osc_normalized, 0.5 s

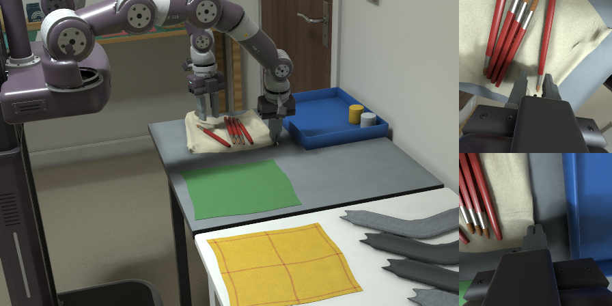R 582 -71 20, 0 19 -98, 100 0 0, 2. L 424 57 57, 2 -4 -100, -97 -22 0, 29. Base. Camera 70 -1647 766, 21 88 -43, 97 -25 -5

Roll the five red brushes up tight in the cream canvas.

[-0.002, -0.001, 0.001, 0.032, -0.003, 0.001, 0.99, -0.008, -0.125, -0.019, -0.007, -0.002, 0.098, 0.32, 0.000, 0.000, 0.000]
